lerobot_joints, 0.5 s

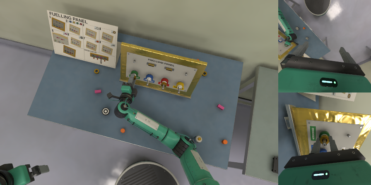R joints 30 11 -37 84 -43 -81 149, 739 -236 181, 73 -61 -31, 40 1 92, 30. L joints 152 46 -116 107 134 -99 55, 441 238 634, 0 0 -100, 0 100 0, 110. Torso joints 808. Base. Camera 371 -102 1324, 24 -11 -97, -42 -91 0
{"right_j1.pos": 30.3, "right_j2.pos": 11.0, "right_j3.pos": -37.2, "right_j4.pos": 84.3, "right_j5.pos": -42.9, "right_j6.pos": -80.8, "right_j7.pos": 148.5, "right_grip.pos": 27, "left_j1.pos": 151.8, "left_j2.pos": 46.1, "left_j3.pos": -116.5, "left_j4.pos": 107.1, "left_j5.pos": 134.3, "left_j6.pos": -99.3, "left_j7.pos": 54.7, "left_grip.pos": 100, "t1.pos": 807.6, "forward.pos": 0.0, "left.pos": 0.0, "turn_left.pos": 0.0}

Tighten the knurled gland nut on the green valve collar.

{"right_j1.pos": 30.8, "right_j2.pos": 11.7, "right_j3.pos": -38.5, "right_j4.pos": 84.3, "right_j5.pos": -41.8, "right_j6.pos": -81.3, "right_j7.pos": 143.3, "right_grip.pos": 40, "left_j1.pos": 151.8, "left_j2.pos": 46.1, "left_j3.pos": -116.5, "left_j4.pos": 107.1, "left_j5.pos": 134.3, "left_j6.pos": -99.3, "left_j7.pos": 54.7, "left_grip.pos": 100, "t1.pos": 807.7, "forward.pos": -0.1, "left.pos": 0.0, "turn_left.pos": 0.0}
